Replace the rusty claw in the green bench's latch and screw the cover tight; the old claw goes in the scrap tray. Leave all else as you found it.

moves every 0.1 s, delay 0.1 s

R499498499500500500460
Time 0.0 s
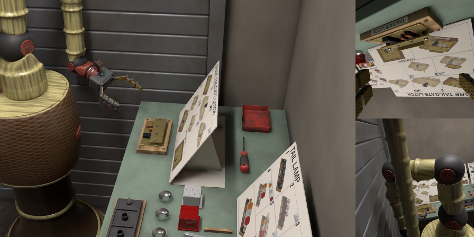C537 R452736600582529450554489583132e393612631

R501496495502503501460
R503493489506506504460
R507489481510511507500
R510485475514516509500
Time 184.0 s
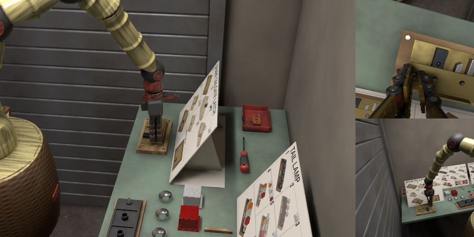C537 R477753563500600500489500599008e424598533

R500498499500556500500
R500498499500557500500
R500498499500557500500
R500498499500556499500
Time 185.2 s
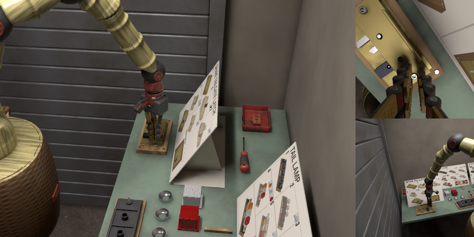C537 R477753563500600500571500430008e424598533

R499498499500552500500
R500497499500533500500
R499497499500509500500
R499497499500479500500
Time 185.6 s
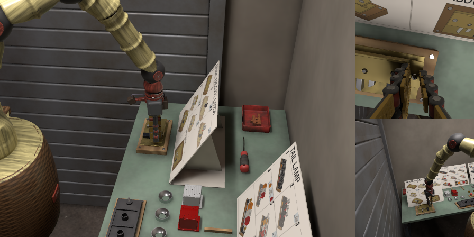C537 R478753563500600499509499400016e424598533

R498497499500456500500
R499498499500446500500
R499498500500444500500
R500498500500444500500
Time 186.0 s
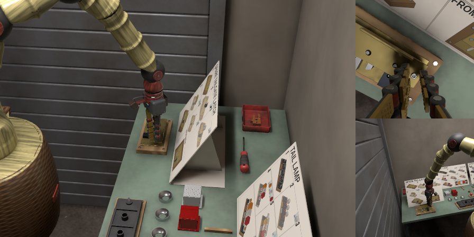C537 R477753563500600499565500424016e424598533

R500498500500444500500
R499499499500444500500
R499499499500443500500
R499499500500443500500
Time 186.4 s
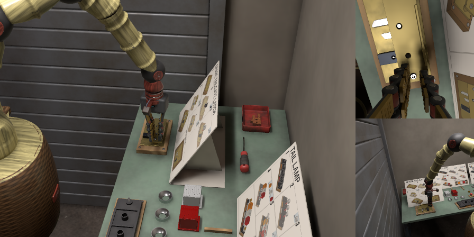C537 R478753563500600500600500496016e424598533

R499499500500444500500
R498499500500444500500
R498499499500444500500
R498499499500444500500
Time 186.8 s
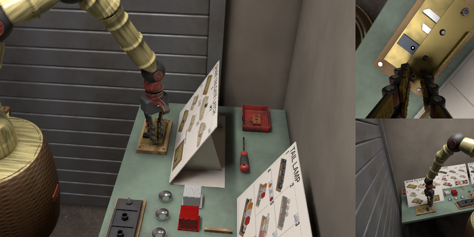C537 R477753563500600500577500564016e424598533

R499499499500444500491
R499498499500444500500
R499498499500447500500
R498498499500466500500
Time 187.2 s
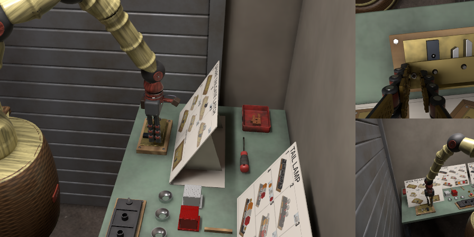C537 R477753563500600500505500600015e424598533

R498498500500491500500
R499498500500521499500
R500498499500544499500
R500498499501555500500
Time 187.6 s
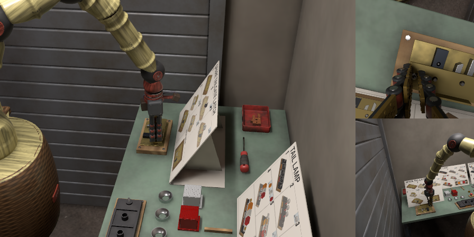C537 R477753563500600499488501599008e424598534

R500498499501557500500
R500498499500556500500
R500498499500556500500
R500499499500556499500
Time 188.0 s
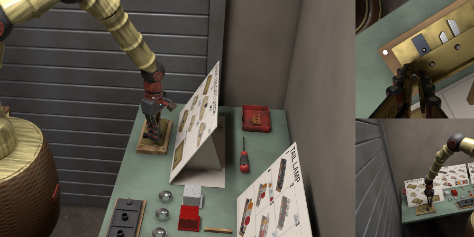C537 R477753563500600500564500577008e424598533

R500499499500556499500
R500499499501556499500
R500499499501557500500
R500499499500557500500
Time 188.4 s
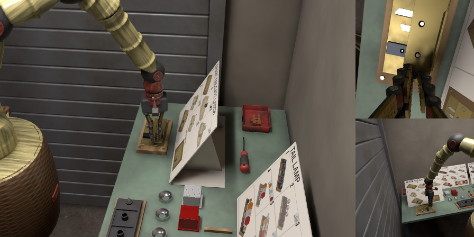C537 R477753563500600500600500505008e424598533

R499499499500556500500
R499499499500556499500
R499499499501556499508
R499498499501556499500
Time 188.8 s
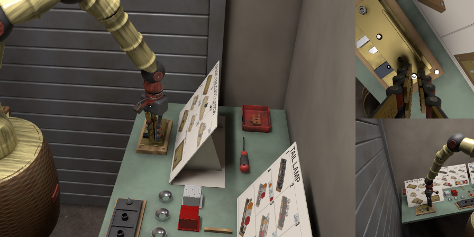C537 R477753563500600499571500430008e424598533

R499498499500553500500
R499497499500534500500
R500496499
hold
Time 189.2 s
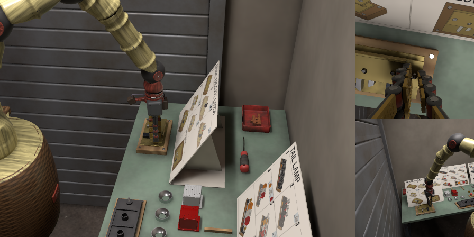C537 R477753563500600499508499400015e424598533

hold
hold
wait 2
R499498500500477500500
R499498500500454500500
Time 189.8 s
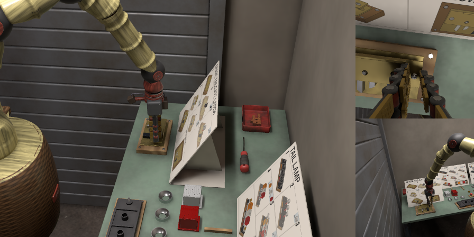C537 R477753563500600500508500400016e424598533

R499498500500445500500
R499498499500444500500
R499498499500444500500
R499498500500444500500
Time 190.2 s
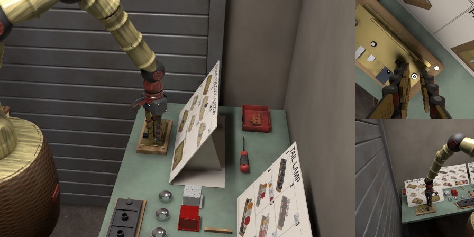C537 R477753563500600500573500431016e424598533

R499498500500444500500
R499499500500444500500
R499499499500443500500
R499499499500443500500
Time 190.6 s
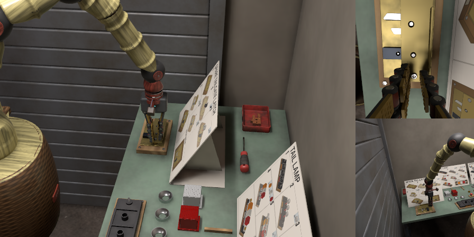C537 R477753563500600500600500507016e424598533

R499499500500444500500
R499499500500444500500
R499499500500444500500
R498499499500444500491
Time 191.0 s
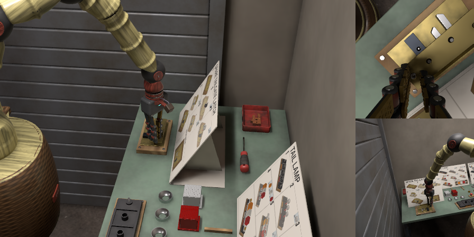C537 R477753563500600500562500578016e424598533

R498499499500444500500
R498498499500447500500
R499498499500467500500
R499498499500491499500
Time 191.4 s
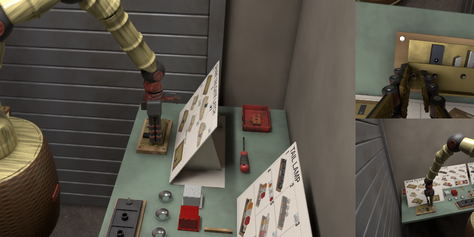C537 R477753563500600499486501599016e424598534

R499499499500521499500
R499499499501544500500
R500498499501554500500
R500498499500556500500
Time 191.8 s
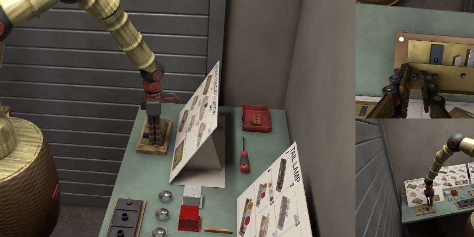C537 R477753563500600500508500600015e424598534

R500498499500556500500
R500498500500556499500
R500498499500556499500
R500498499501557500500
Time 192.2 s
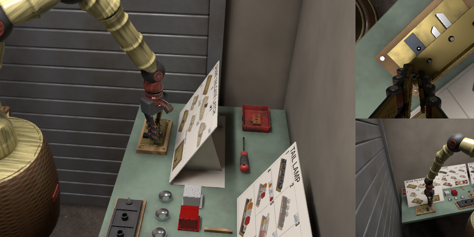C537 R477753563500600499584500554008e424598534

R499498499501557500500
R499498499500556499500
R499498499500556499500
R499498499501556500500
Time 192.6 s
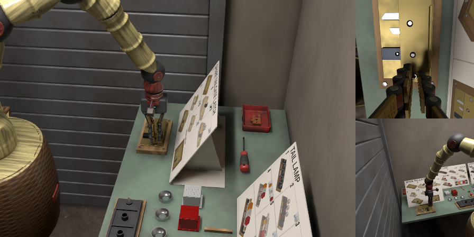C537 R477753563500600499597499474008e424598534

R499498499501556500500
R499498499500556500508
R499498500500556500500
R499497500501553499500
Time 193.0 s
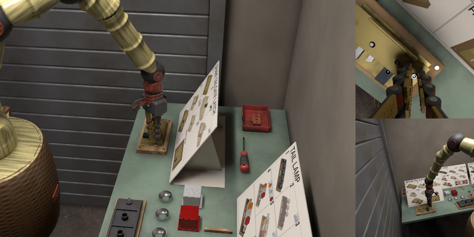C537 R477753563500600499555500417008e424598533

R499496500501534499500
R499496500500509500500
R499497499500479500500
R500498499500456500500
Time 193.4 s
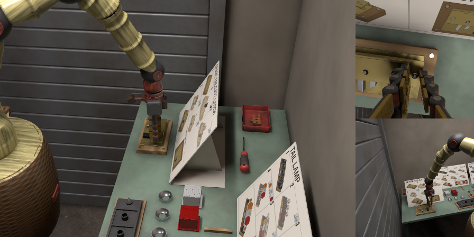C537 R477753563500600499513499401016e423598533

R499498498500445500500
R499498499500444500500
R499498499500444500500
R499498500500444500500
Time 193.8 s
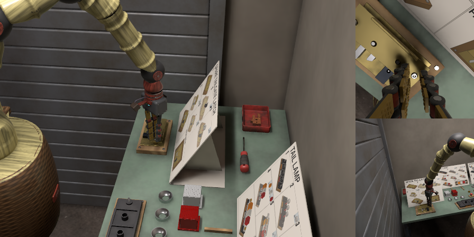C537 R477753563500600500573500431016e423598533

R499499500500444500500
R499499500500444500500
R499499500500443500500
R499499500500443500500
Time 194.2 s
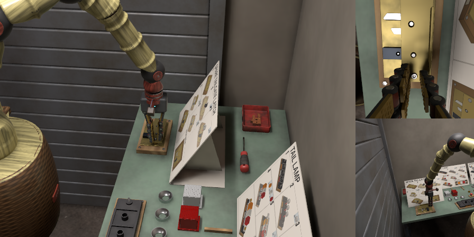C537 R477753563500600500600500507016e424598533

R499499499500444500500
R499499499500444500500
R499499499500444500500
R498499499500444499484
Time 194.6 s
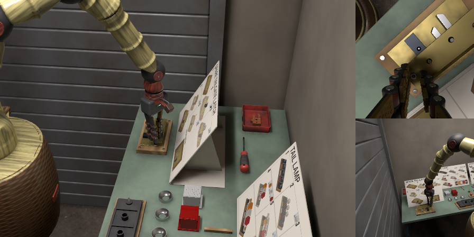C537 R477753563500600500554500584016e424598533

R498499499500444499500
R498499499500447500500
R499499499500466500500
R499499499500491500500
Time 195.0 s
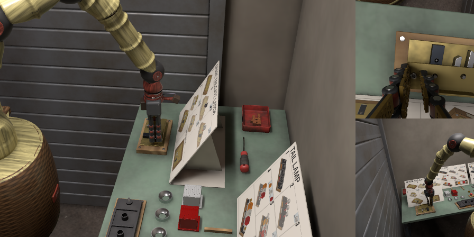C537 R477753563500600500486500599016e424598533

R499499499500521500500
R499499500500544500500
R500499500500555500500
R500499500500557500500
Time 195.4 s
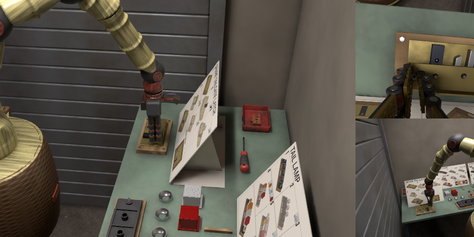C537 R477753563500600500517500598008e424598534

R500498499500557499500
R500498499501556499500
R500498499501556499500
R499498499501556500500
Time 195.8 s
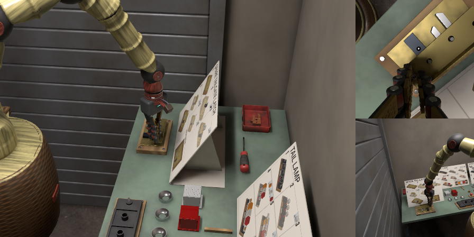C537 R477753563500600499578500562007e424598534

R499498499500556500500
R499498499500556500500
R499498499501557500500
R499498499501557500500
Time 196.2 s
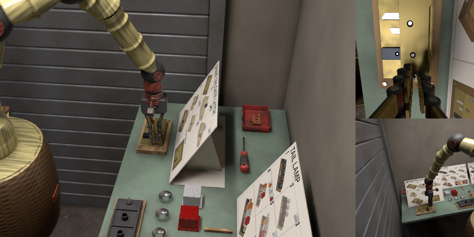C537 R477753563500600499599500485007e424598534

R499498500500556500500
R499498500500556500510
R499498500500556499509
R499497500500553499500
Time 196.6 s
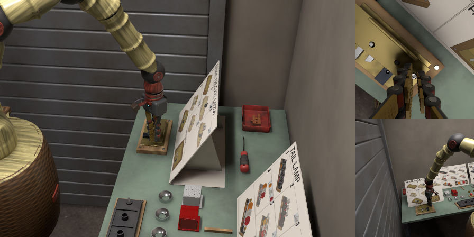C537 R477753563500600499555500417006e424598533

R499496500501533500500
R499495500501512500500
hold
hold
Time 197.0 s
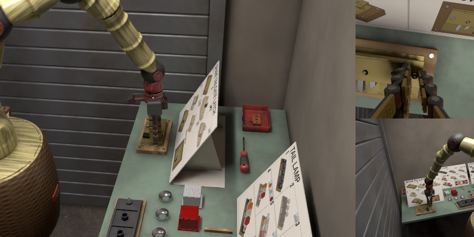C537 R477753563500600500508500400015e423598533

hold
hold
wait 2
R500498499500477500500
R500498499500454500500
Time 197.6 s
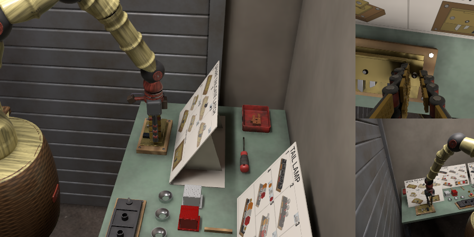C537 R477753563500600500512500401016e423598533

R500498499500445500500
R500498500500444500500
R500498500500444500500
R499498500500444500500
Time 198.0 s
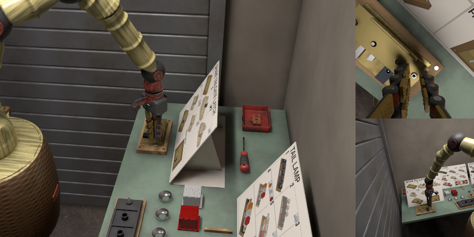C537 R477753563500600500573500432016e424598533

R498499499500444500500
R499499499500444500500
R499499500500444500500
R499499500500444499500
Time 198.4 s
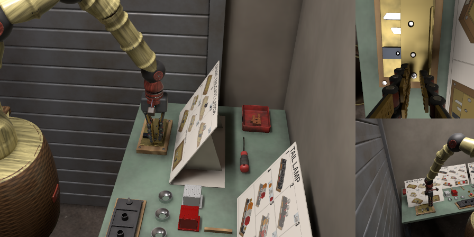C537 R478753563500600500599500517016e424598533

R498499500500443499500
R498499499500443500500
R499499499500444500500
R499499499500444500484
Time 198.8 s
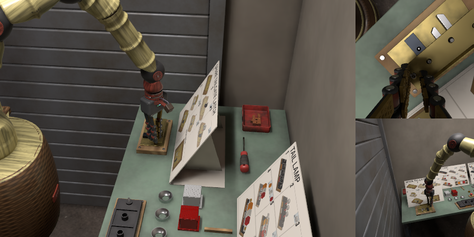C537 R477753563500600500562500579016e424598533

R499499499500444500500
R498499499500448500500
R499499499500467500500
R499499499500491500500
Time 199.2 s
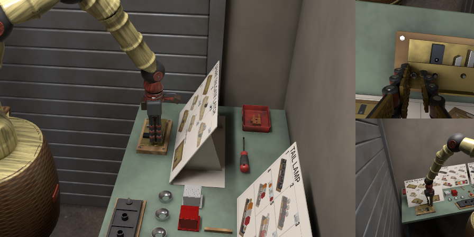C537 R477753563500600500487500599016e424598533

R499499499500521500500
R500498500500544499500
R500498500500554499500
R500498499500556500500
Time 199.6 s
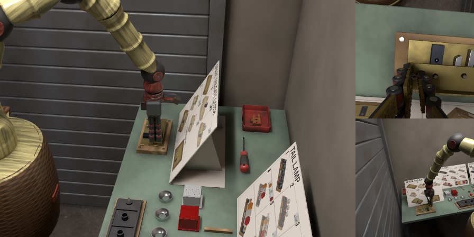C537 R477754563500600499508501600008e424598534

R500498499501557500500
R500498499500556499500
R499498499500556499500
R499498499500556499500
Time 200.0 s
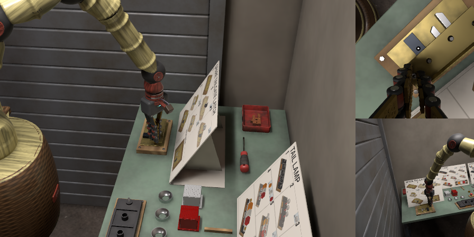C537 R477753563500600500578500562007e424598534

R499498499501556500500
R499498499501556500500
R499498499500557500500
R499498500500557499500
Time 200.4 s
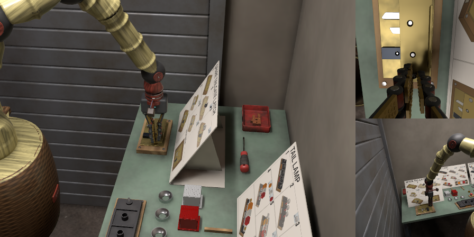C537 R477753563500600500599500485007e424598533

R500499500500557499500
R499498499501557499510
R499498499501557500509
R500497500501553500500
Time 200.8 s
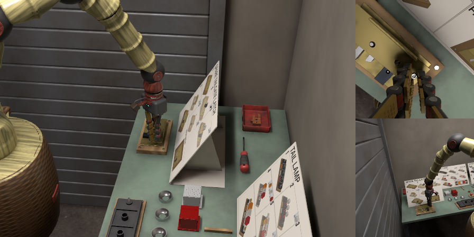C537 R477753563500600499556499417008e424598533

R500496500501534499500
R501496500
hold
R500497499500500500500
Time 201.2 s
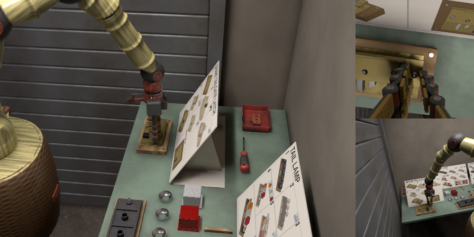C537 R477753563500600500508500400016e423598533

hold
hold
R498498499
hold
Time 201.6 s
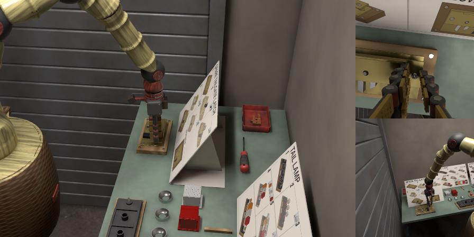C537 R477753563500600500508500400016e423598533

hold
hold
R499491499500499500500
R499484501500495500500
R500484506500482500500
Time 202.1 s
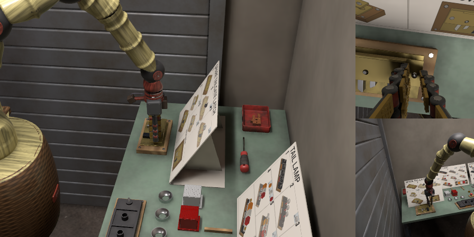C537 R477752563500600500508500400016e423597533

R500489512500469500500
R501495515500463500500
R501497516500461500500
R500499515500461500500
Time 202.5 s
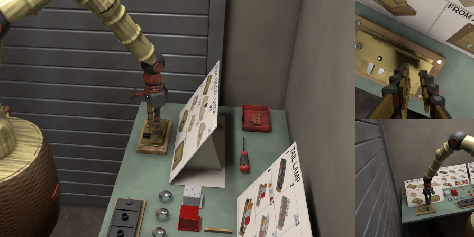C537 R478747568500600500551500414016e421596535

R501498515500461500500
R501498515500461500500
R501498515500461500500
R501498514500461500500
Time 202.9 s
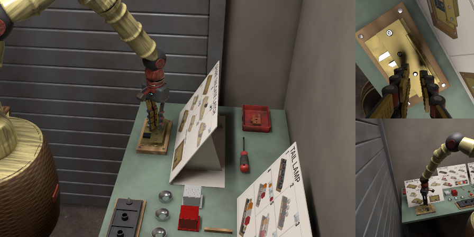C537 R478747574500600499587500450016e421597538

R501498515500461500500
R500498515500461500500
R501498515500461500500
R501498515501461500500
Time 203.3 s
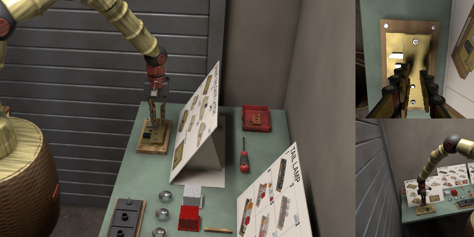C537 R479747582500600499599500512016e422599542

R500498515501460500500
R500498514500461500500
R501498514500461500500
R501499515500461500500
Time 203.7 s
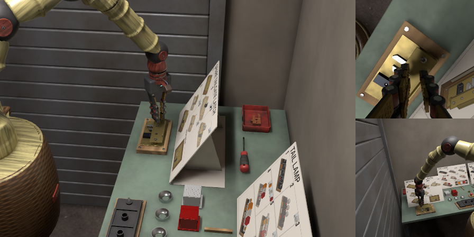C537 R480747588500600499576501565016e422601546

R501500514500463500500
R500502510501473500500
R500505505501485500500
R499504501501494500500
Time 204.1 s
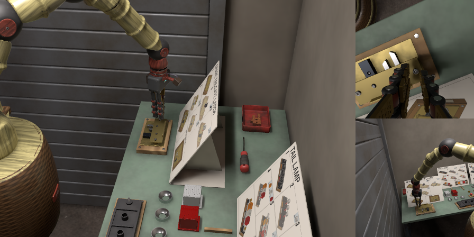C537 R480749594500600500539501592016e423604548

hold
R499497499500500499500
hold
hold
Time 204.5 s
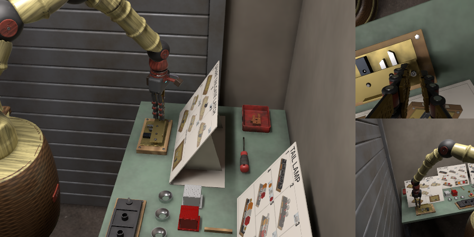C537 R480750594500600500536500593016e423604549

hold
R499500499
R499502499501501500500
R499503498
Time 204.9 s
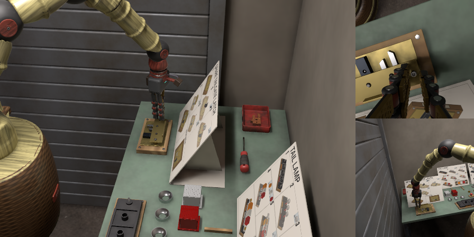C537 R480750594500600500537500593016e423604549

R499503498
R499503499
R499502500
R499501499
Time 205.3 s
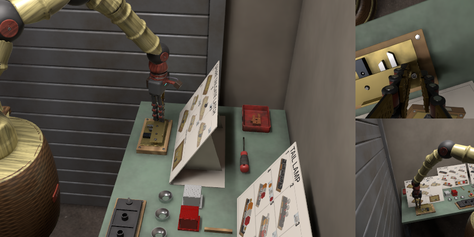C537 R480752594500600500537500593016e424606549

R499501499
R499501499
R499501499
R499500499
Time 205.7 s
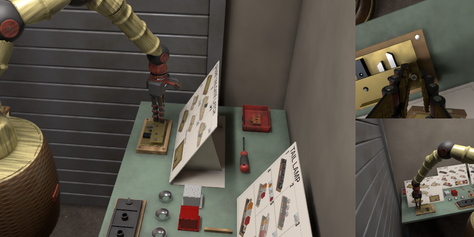C537 R480753594500600500537500593016e424607549

R499501499
R499502499
R499498499
hold
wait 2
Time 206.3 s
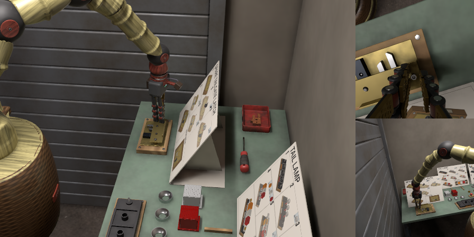C537 R480753594500600500537500593016e424607549

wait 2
R499497499500500500491
R499496499500504500500
R499497499500523500500
R499498499500544500500
